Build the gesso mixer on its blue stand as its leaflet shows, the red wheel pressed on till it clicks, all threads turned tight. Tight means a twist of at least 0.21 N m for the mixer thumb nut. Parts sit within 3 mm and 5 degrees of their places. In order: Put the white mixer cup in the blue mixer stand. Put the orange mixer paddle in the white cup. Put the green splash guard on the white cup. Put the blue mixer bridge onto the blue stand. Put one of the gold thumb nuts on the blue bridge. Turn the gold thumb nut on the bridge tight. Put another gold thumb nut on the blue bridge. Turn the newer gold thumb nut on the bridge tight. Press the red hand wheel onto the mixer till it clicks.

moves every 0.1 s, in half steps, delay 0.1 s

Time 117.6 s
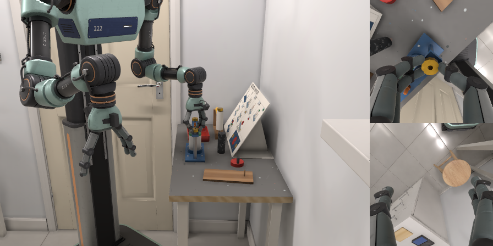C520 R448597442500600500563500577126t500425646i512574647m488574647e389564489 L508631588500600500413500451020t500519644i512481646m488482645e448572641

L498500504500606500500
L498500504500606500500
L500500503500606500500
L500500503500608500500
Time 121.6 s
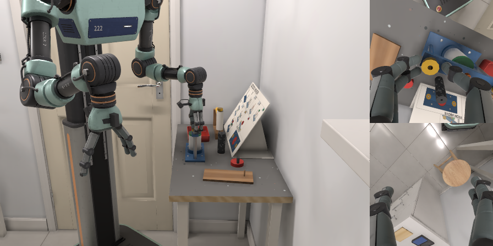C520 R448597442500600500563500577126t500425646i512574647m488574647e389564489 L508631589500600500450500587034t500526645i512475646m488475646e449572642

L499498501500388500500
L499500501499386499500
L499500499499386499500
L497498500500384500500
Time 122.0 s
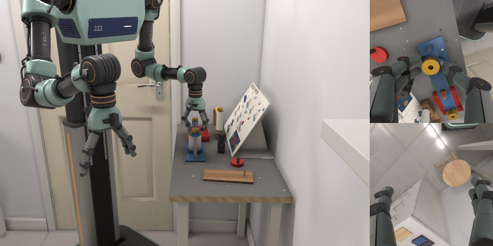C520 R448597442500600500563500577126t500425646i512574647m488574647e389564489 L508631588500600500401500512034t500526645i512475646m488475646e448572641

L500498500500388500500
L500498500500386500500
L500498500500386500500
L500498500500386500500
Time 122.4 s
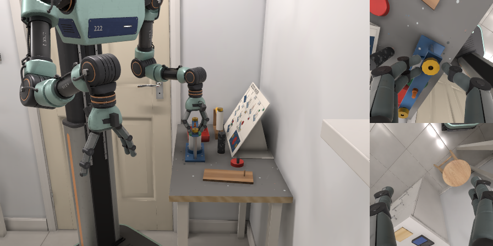C520 R448597442500600500563500577126t500425646i512574647m488574647e389564489 L508631588500600500418500442034t500526645i512475646m488475646e448572641

L500500500500386500500
L500500500500384500500t500498500i500502500m500502500
L501498501500386500500t500496500
L500498503500386500500t500497500m500503500
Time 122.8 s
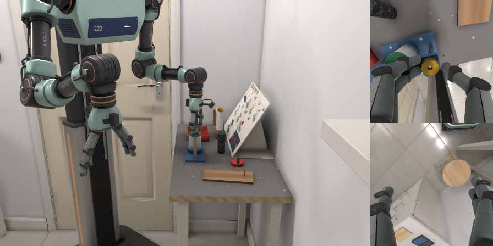C520 R448597442500600500563500577126t500425646i512574647m488574647e389564489 L508631588499600500487500401031t500525645i512476646m488476646e449572640

L500498503500384500500t500495500i500504500m500505500
L500500503500394500500t500495500i500504500
L501498501500430500500i500504500m500505500
Lt500501500i500504500m500505500
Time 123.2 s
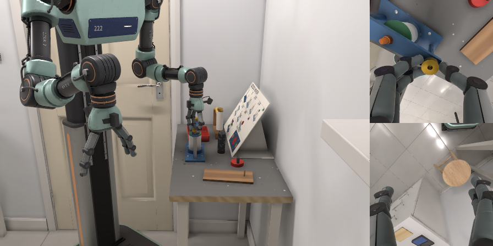C520 R448597442500600500563500577126t500425646i512574647m488574647e389564489 L509631588499600500555500416024t500520646i512480646m488480647e449572641

Lt500501500i500504500m500500499
L499500501t500496499i500502500m500503499
L499500501500508497500t500489497i500505498m500507498
L499500501499546499500t500485495i500509497m500511497
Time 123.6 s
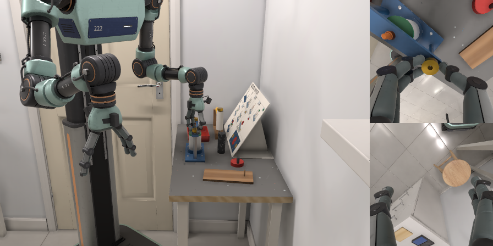C520 R448597442500600500563500577126t500425646i512574647m488574647e389564489 L509631588500600500551500414021t500519646i512481646m488480647e449572641

L497498500500588500500t500490496i500507497m500508497
L496498501500608500500
L496498501500614500500t500491497i500506498
L497498503500614500500t500489496i500507497m500509497
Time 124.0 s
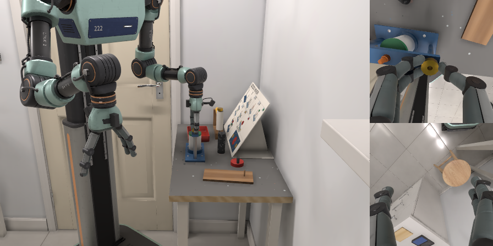C520 R448597442500600500563500577126t500425646i512574647m488574647e389564489 L508631588500600500487500401021t500519645i512482646m488481646e449572641

L497498503500616500500t500490497i500506498m500508498
L497498503500614500500t500488496i500507498m500509498
L498498504500616500500t500487495i500508497m500510497
L498498504500614500500t500486495i500509497m500511496
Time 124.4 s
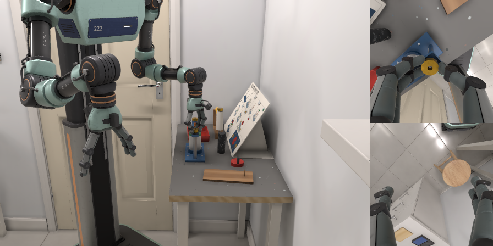C520 R448597441500600500563500577126t500425646i512574647m488574647e389564489 L508631588500600500412500453020t500519645i512482646m488481646e448572640

L498498504500614500500
L500498506500614500500
L500498506500614500500t500488496i500508498m500510497
L501498504500616500500t500489496i500507498m500509497
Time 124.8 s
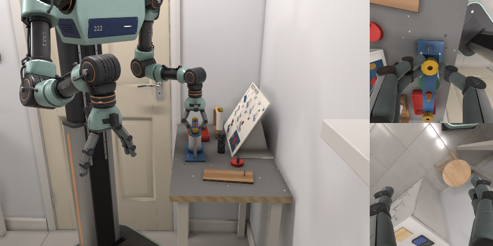C520 R448597441500600500563500577126t500425646i512574647m488574647e389564489 L508631588500600500403500524020t500519645i512482646m488481646e448572641

L501498504500614500500t500488496i500508498m500510497
L501498504500614500500t500486495i500509497m500511497
L503498503500614500500
L503498503500614500500
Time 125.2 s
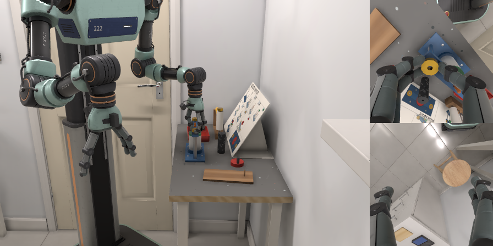C520 R448597441500600500563500577126t500425646i512574647m488574647e389564489 L508631589500600500452500587020t500519645i512482646m488481647e448572641

L503498503499616501500m500511496
L504498502499614501500
L503498500500614500500
L503498500499612499500
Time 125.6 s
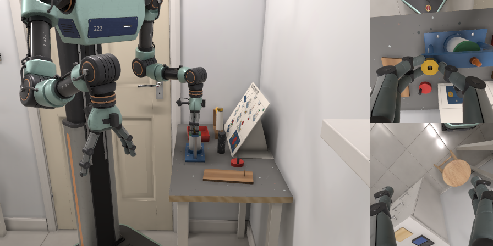C520 R448597442500600500563500577126t500425646i512574647m488574647e389564489 L508632589500600500533500594020t500519645i512482646m488481646e449572642

L503498500499614499500
L501498499500616500500
L501498499500614500500
L501498499500614500500
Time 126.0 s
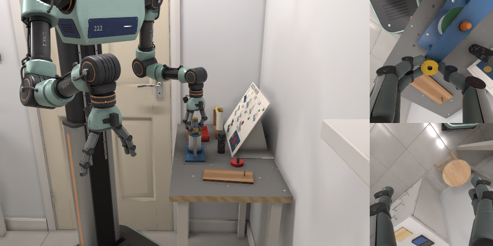C520 R448597442500600500563500577126t500425646i512574647m488574647e389564489 L509632589499600500592501539020t500518645i512482646m488481646e450572642

L499498499500614500500t500490496i500507498m500509497
L499498499500616500500t500497499i500502499m500503499
L499498499500606500500t500501500i500499500m500499500
L497498500499570499500t500502500i500498500m500498500
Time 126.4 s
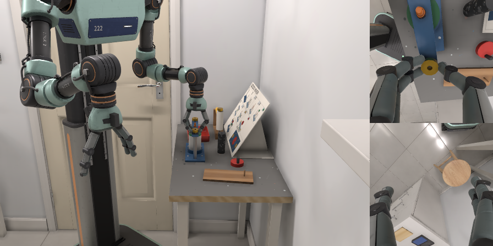C520 R448597442500600500563500577126t500425646i512574647m488574647e389564489 L509632588499600500592501460022t500519646i512480646m488480647e450572641

Lt500503500i500497500m500497500
L499500501500504500500t500504500i500496500m500496500
Lt500505500i500496500
hold
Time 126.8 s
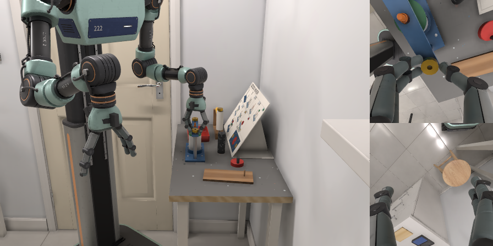C520 R448597442500600500563500577126t500425646i512574647m488574647e389564489 L509632588500600500586500449032t500524646i512476647m488476647e449572641

hold
L497498503
L498498504500476500500
L498498504500430500500
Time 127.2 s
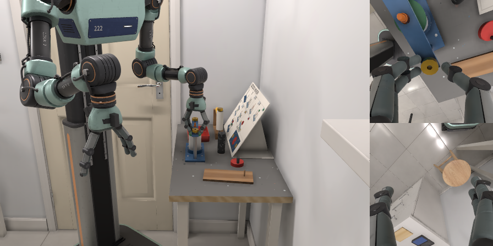C520 R448597442500600500563500577126t500425646i512574647m488574647e389564489 L509632588500600500589500455034t500526646i512475647m488475647e449572641

L500498503500398500500
L500498503500388500500
L500500503500384500500
L498500504500384500500
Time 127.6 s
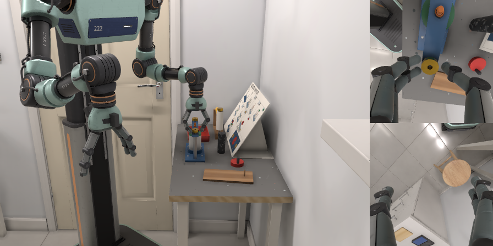C520 R448597442500600500563500577126t500425646i512574647m488574647e389564489 L509632588500600500595500530034t500526646i512475647m488475647e450572641

L498498504500384500500
L497498503500386500500
L497498503500388500500
L497498503500386500500
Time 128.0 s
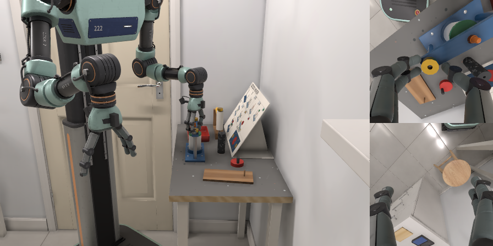C520 R448597442500600500563500577126t500425646i512574647m488574647e389564489 L509631589500600500532500595034t500526646i512475647m488475647e449572642

L497498503500386500500
L497500503500384500500
L496500501500384500500
L497498500500386500500
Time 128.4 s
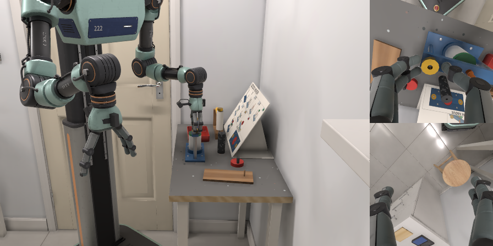C520 R448597442500600500563500577126t500425646i512574647m488574647e389564489 L508632589500600500459500591034t500526646i512475647m488475647e449572642

L497498500500388500500
L497498500499386499500
L497498500500384500500
L499498499500388500500
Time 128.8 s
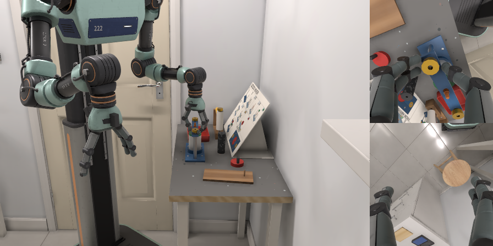C520 R448597442500600500563500577126t500425646i512574647m488574647e389564489 L508631589500600500405500532034t500526646i512475647m488475647e448572641

L500500500500386500500
L500500500500386500500
L500498500500386500500
L500498500500386500500
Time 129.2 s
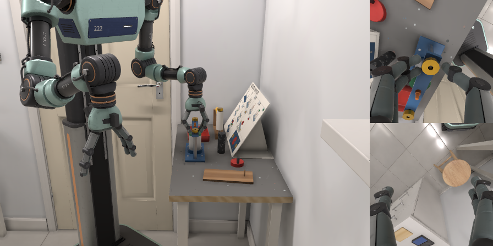C520 R448597442500600500563500577126t500425646i512574647m488574647e389564489 L508632588500600500413500451034t500526646i512475647m488475647e448572641

L500498500500386500500
L500498500500388500500
L500500500500386500500t500498500i500501500m500502500
L501500501500384500500t500493498i500505499m500505499
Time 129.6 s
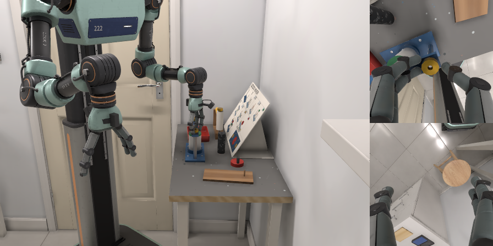C520 R448597442500600500563500577126t500425646i512574647m488574647e389564489 L508632588499600500487500401033t500525646i512475647m488476647e449572640

L501498501501386499500t500495500i500505500m500505500
L500498503501384499500t500495500i500505500m500505500
L500498503500412500500t500497501i500504501m500504501
L500500503500454500500t500496500i500504500m500500499
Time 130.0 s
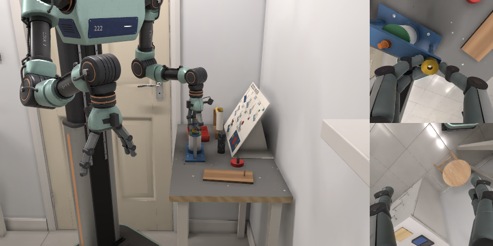C520 R448597442500600500563500577126t500425646i512574647m488574647e389564489 L509631588500600500555501416023t500520646i512480647m488479647e449572641

Lt500501500i500505500m500500499
Lt500497499i500502499m500504499
Lt500492497i500505498m500509498
L499498501499526499500t500492498i500504499m500507499
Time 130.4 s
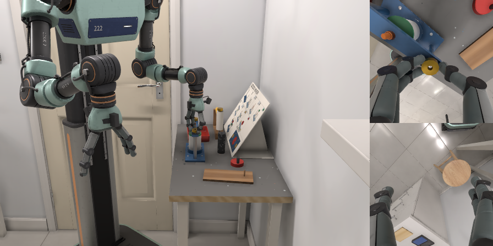C520 R448597442500600500563500577126t500425646i512574647m488574647e389564489 L509632588500600501556501417021t500519645i512482647m488480647e449572640

L497498500499570499500t500492497i500505498m500507498
L497498500500602500500t500491497i500506498m500508498
L499498501500612500500t500490496i500507497m500509497
L497498503500614500500i500508497
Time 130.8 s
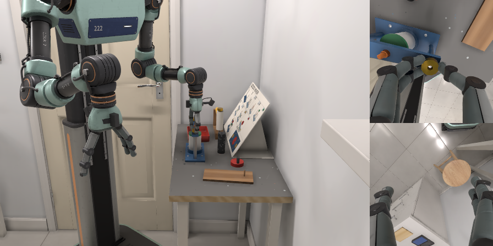C520 R448597442500600500563500577126t500425646i512574647m488574647e389564489 L508632588500600500486500401020t500519645i512482646m488481647e449572640

L497498503500614500500t500488496i500508497m500510497
L497498503500616500500t500487495i500508497m500511497
L497498503500614500500t500486495i500509497
L498498504500614500500
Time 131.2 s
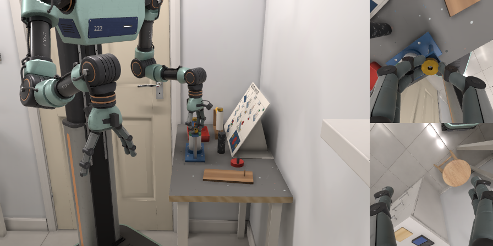C520 R448597441500600500563500577126t500425646i512574647m488574647e389564489 L508632588500600500424500436019t500518645i512482646m488481647e448572640

L498498504500614500500
L498498504500614500500
L498498504500616500500
L501498504500614500500
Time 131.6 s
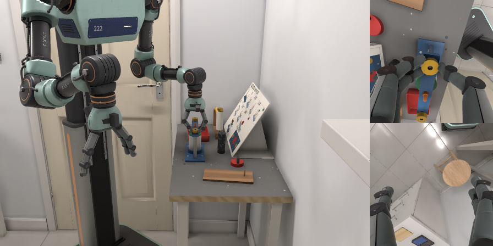C520 R448597441500600500563500577126t500425646i512574647m488574647e389564489 L508632588500600500401500514019t500518645i512482646m488481647e448572641

L501498504500614500500
L501498504500614500500
L501498504500616500500
L503498503500616500500
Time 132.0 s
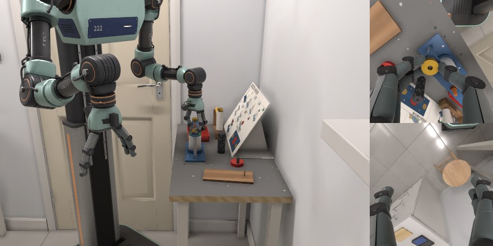C520 R448597441500600500563500577126t500425646i512574647m488574647e389564489 L508632589500600500443500582019t500518645i512482646m488481647e448572642

L503498503500614500500
L503498503500614500500
L501498501500616500500
L503498500500616500500
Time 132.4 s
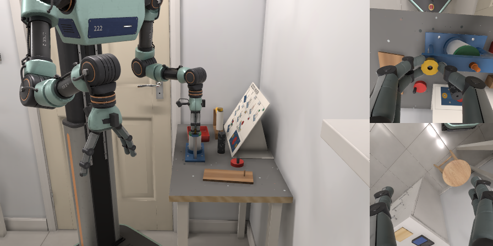C520 R448597442500600500563500577126t500425646i512574647m488574647e389564489 L508632589500600500522500598019t500518645i512482646m488481647e449572642

L503498500500616500500
L503498500500614500500
L501498499500614500500
L500498500500612500500
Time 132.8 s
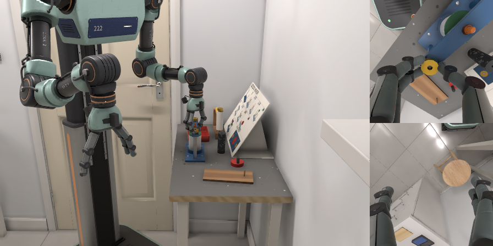C520 R448597442500600500563500577126t500425646i512574647m488574647e389564489 L509632589500600500588500548019t500518645i512482646m488481647e450572642

L500498500500614500500
L499498499500614500500t500493497i500505498m500506498
L499498499500616500500t500501500i500501500m500501500
L497498500499590499500t500502500i500499500m500499500
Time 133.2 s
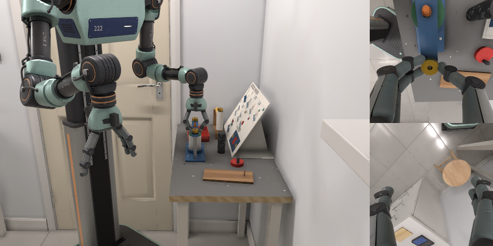C520 R448597442500600500563500577126t500425646i512574647m488574647e389564489 L509632588499600500595501468021t500519645i512482646m488480647e450572641

L499498501499546499500t500503500i500497500m500497500
Lt500503500i500496500m500496500
Lt500506500i500494500m500495500
Lt500505500i500496500
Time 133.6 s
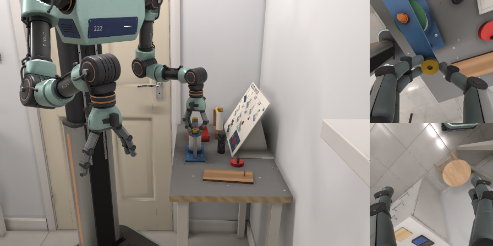C520 R448597442500600500563500577126t500425646i512574647m488574647e389564489 L509632588500600500586500449028t500523646i512478647m488476647e449572641

L499500501500496500500m500498500
L499500501500462500500
L500498503500420500500
L498498504500394500500
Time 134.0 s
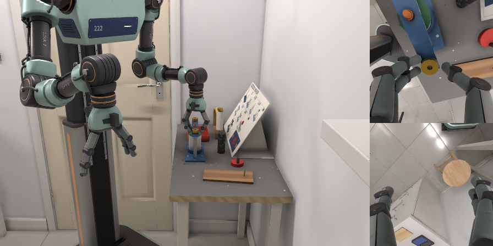C520 R448597442500600500563500577126t500425646i512574647m488574647e389564489 L509632588500600500597500476034t500526646i512475647m488474647e449572641

L498498504500388500500
L498500504500384500500
L498498504500386500500
L497498503500386500500
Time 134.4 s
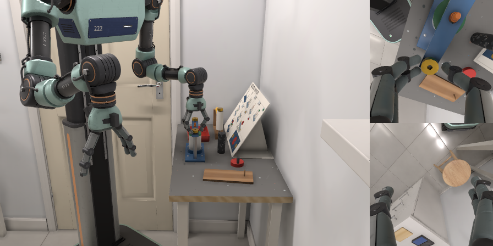C520 R448597442500600500563500577126t500425646i512574647m488574647e389564489 L509632589500600500584500555034t500526646i512475647m488474647e449572642

L497498503500384500500
L497500503500384500500
L497500503500386500500
L497498503500384500500
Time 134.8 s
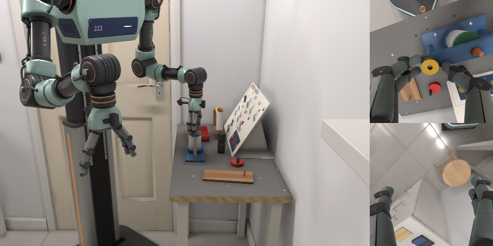C520 R448597442500600500563500577126t500425646i512574647m488574647e389564489 L508632589500600500516500599034t500526646i512475647m488474647e449572642

L497498503499384499500
L497498500499384499500
L497498500500386500500
L497498500500386500500
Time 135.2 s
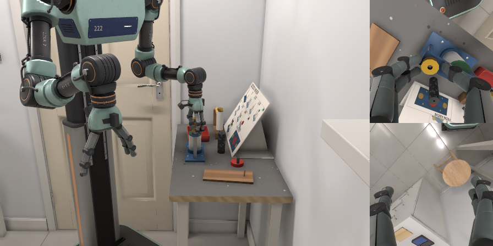C520 R448597442500600500563500577126t500425646i512574647m488574647e389564489 L508632589500600500437500577034t500526646i512475647m488474647e448572641

L497500500500386500500
L499500499500386500500
L499498499499386499500
L500498500499386499500
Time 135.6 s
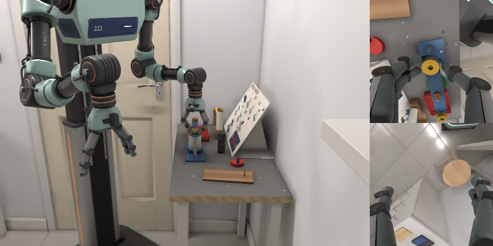C520 R448597442500600500563500577126t500425646i512574647m488574647e389564489 L508632588500600500400500506034t500526646i512475647m488474647e448572641

L499498501500384500500
L500498500500386500500
L500500500500386500500
L500500500500384500500
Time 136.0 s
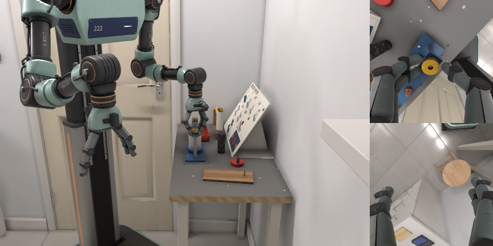C520 R448597442500600500563500577126t500425646i512574647m488574647e389564489 L508632588500600501436500423034t500526646i512475647m488474647e448572640

L501498501500384500500t500497500i500502500m500503499
L501498501499384499500t500497499m500504499
L501498501499386499500t500498500m500503499
L500500503500386500500t500495500i500505500m500505500
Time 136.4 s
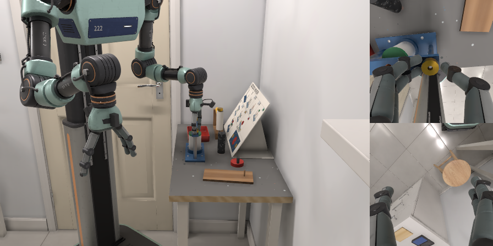C520 R448597442500600500563500577126t500425646i512574647m488574647e389564489 L509632588500600500515500401029t500524645i512477646m488477646e449572641

L500498503500390500500
L500498503500424500500t500496500i500505500m500504500
L499498501500466500500t500495500i500505500m500499500
Lt500498499i500501499m500502499
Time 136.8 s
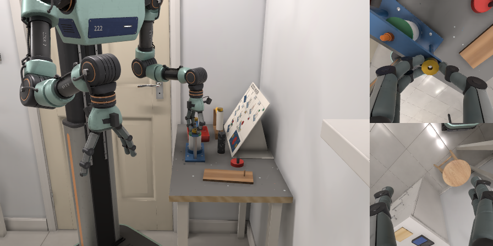C520 R448597442500600500563500577126t500425646i512574647m488574647e389564489 L509632588500600500556500417023t500520646i512481647m488480647e449572641

Lt500493497i500505498m500506498
L499500501t500488495i500509496m500510497
hold
L499498501500518500500
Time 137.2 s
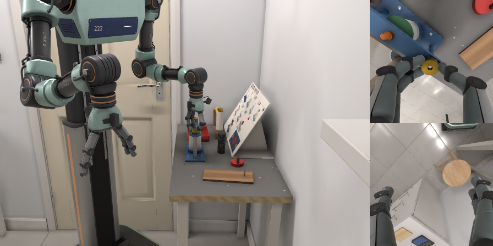C520 R448597442500600500563500577126t500425646i512574647m488574647e389564489 L509632588500600500556500417020t500519645i512481646m488481646e449572641

L497498500500560500500t500492497i500507498m500506498
L497498500500596500500
L496498501500610500500
L497498503500614500500t500491497
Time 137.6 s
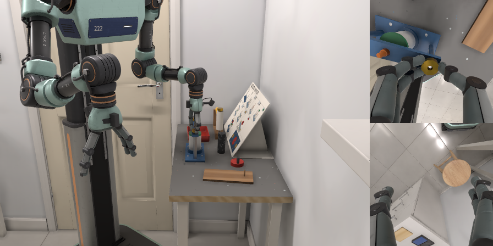C520 R448597442500600500563500577126t500425646i512574647m488574647e389564489 L508632588500600501501501400020t500519645i512481646m488481646e449572640

L497498503500614500500t500489497i500508498m500508498
L497498503500616500500t500488495i500509497m500509497
L497498503500614500500t500487495i500510497
L498498504500612500500
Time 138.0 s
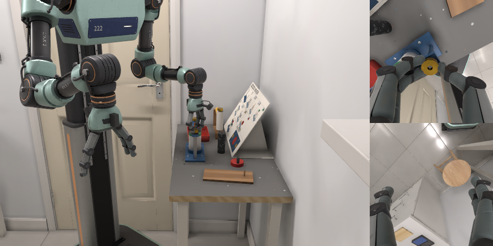C520 R448597441500600500563500577126t500425646i512574647m488574647e389564489 L508632588500600501426501433019t500518645i512482646m488481646e448572640

L498498504500612500500
L500498506499616501500t500489496i500509497
L500498506499614501500t500488495i500510497
L500498506500614500500
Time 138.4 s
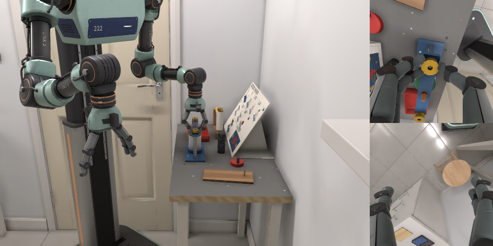C520 R448597441500600500563500577126t500425646i512574647m488574647e389564489 L508632588500600500400500509019t500518645i512482646m488482646e448572641

L501498504500616500500
L501498504500616500500
L501498504500616500500
L503498503500616500500
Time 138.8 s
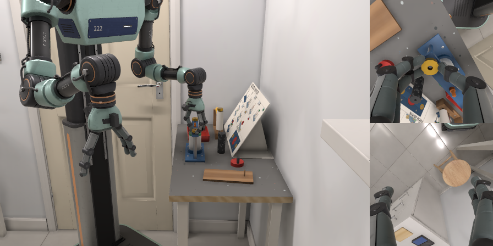C520 R448597441500600500563500577126t500425646i512574647m488574647e389564489 L508632589500600500440500580019t500518645i512482646m488482646e448572642

L503498503500614500500
L503498503500616500500
L503498503500616500500
L503498500500614500500
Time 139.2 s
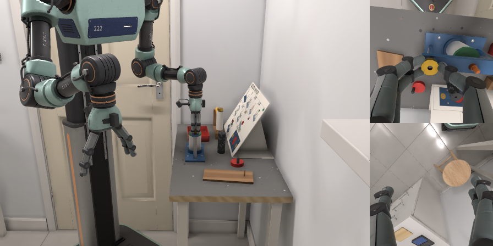C520 R448597441500600500563500577126t500425646i512574647m488574647e389564489 L508632589500600500529500596019t500518645i512482646m488482646e449572642

L503498500500616500500
L503498500500614500500
L501498499500616500500
L501498499500612500500
